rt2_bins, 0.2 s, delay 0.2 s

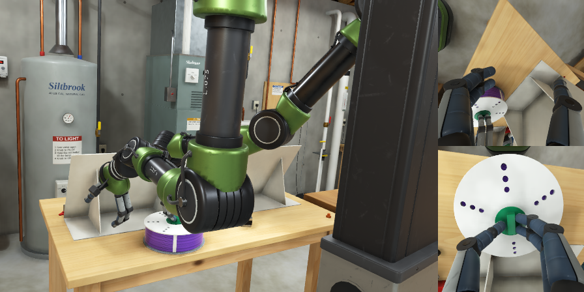R 586 -34 948, -1 6 -100, -7 100 6, 16, tips 0 -17 145, 12 16 147, -12 15 147. L 558 201 1002, 34 -2 -94, 87 39 30, 99, tips 0 82 142, 12 -34 147, -12 -34 147. Base. Camera -352 569 1379, 77 -62 -17, -62 -78 7

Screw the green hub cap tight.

0 128 128 128 128 128 128 255 128 129 126 128 124 128 128 126 127 128 128 128 128 128 128 54 128 128 128 128 128 128 128 128 128 128 128 128
